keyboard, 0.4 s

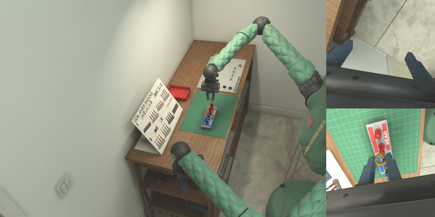R 155 1241 1409, 0 100 0, 94 0 -35, 24. L -45 1164 763, 0 100 0, -3 0 -100, 110. Base. Camera 1395, -8 67 73, 99 12 0

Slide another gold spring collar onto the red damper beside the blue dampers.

R> a6 f8 s13 x23
